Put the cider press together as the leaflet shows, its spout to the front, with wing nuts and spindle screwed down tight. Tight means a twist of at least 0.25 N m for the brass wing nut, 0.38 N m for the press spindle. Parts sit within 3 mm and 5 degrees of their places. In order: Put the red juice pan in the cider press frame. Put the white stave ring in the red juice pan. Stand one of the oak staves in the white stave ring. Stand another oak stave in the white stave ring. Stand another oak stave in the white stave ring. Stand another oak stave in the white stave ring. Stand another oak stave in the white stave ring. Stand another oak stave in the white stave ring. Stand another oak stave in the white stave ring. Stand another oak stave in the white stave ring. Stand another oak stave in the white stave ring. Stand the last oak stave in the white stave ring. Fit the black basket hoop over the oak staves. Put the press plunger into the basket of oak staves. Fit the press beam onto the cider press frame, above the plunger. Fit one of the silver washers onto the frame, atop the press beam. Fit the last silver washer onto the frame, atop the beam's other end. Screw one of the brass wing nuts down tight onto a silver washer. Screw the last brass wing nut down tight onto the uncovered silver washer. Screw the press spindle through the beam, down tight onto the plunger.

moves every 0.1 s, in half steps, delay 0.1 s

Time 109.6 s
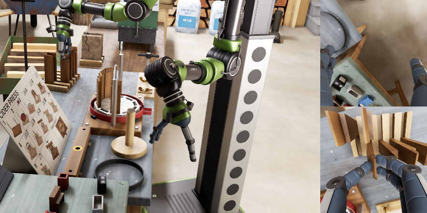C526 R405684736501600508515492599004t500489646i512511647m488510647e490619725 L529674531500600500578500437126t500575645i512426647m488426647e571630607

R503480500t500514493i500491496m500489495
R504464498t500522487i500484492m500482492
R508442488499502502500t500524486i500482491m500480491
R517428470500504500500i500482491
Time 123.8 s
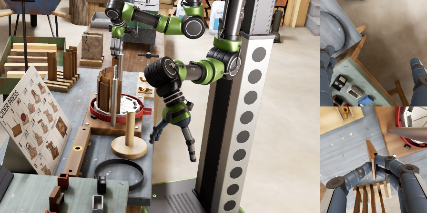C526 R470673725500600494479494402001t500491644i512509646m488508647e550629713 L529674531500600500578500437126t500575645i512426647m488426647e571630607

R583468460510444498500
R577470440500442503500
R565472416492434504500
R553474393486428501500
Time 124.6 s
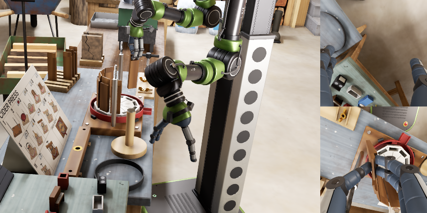C526 R490664694504600495559494420001t500491644i512509646m488508647e563622737 L530674531500600500578500437126t500575645i512426647m488426647e571630607

R513504357494418495500
R513512364495424496500
R510520377495432496500t500521489
R508520404497446497500
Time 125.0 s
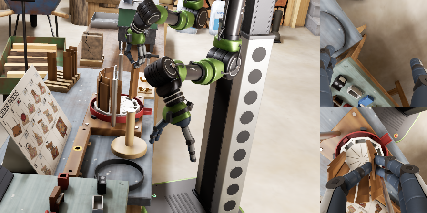C526 R492665674508600496585491449001t500491644i512509646m488508647e552625737 L529674531500600500578500437126t500575645i512426647m488426647e571630607

R506518431497462497500
R504512461497478500500
hold
hold
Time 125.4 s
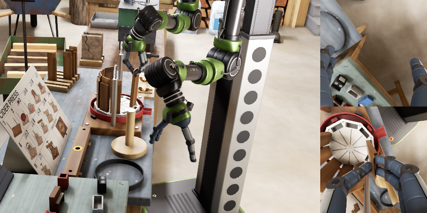C526 R493668663510600498594490468001t500491644i512509646m488508647e545627733 L529674531500600500578500437126t500575645i512426647m488426647e571630607

hold
R502500501498500499500
hold
hold
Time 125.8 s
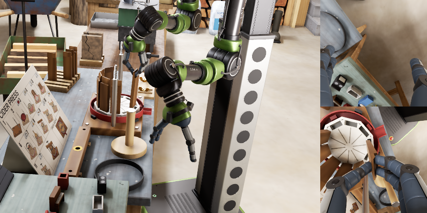C526 R493668663510599497594490469001t500491644i512509646m488508647e545627733 L529674531500600500578500437126t500575645i512426647m488426647e571630607

hold
hold
hold
R500500503
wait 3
R503500503
R504502501
R507504501500498500500
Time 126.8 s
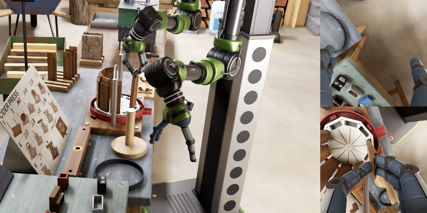C526 R493669663510599497594489469001t500491644i512509646m488508647e545627733 L529674531500600500578500437126t500575645i512426647m488426647e571630607

R510506501i500480489
R510506501500496500500
R507504501
R506504502
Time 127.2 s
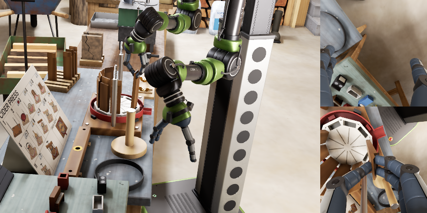C526 R494670663510599497595489470001t500491644i512508646m488508647e545627734 L529674531500600500578500437126t500575645i512426647m488426647e571630607

R504506501
R504508501
R502510501
R502512501
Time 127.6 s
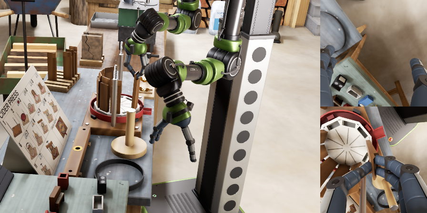C526 R494671663510599497595489471001t500491644i512508646m488508647e545627735 L529674531500600500578500437126t500575645i512426647m488426647e571630607

R499512502
R497512503498500499500
R496512505498500496500
R496514505
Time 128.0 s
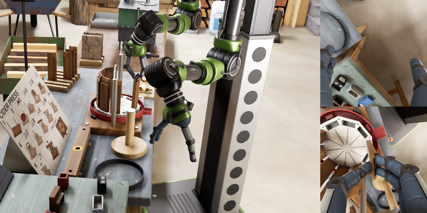C526 R494673663511599497595489471001t500491644i512508646m488508647e546627735 L529674531500600500578500437126t500575645i512426647m488426647e571630607

R496514505498500496500
R496512502
R496510502498500496500
R497506503
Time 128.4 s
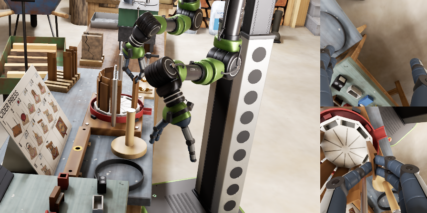C526 R493676663513599496595486471001t500491644i512508646m488508647e547627734 L529674531500600500578500437126t500575645i512426647m488426647e571630607

Rt500520490
hold
R502500501
hold
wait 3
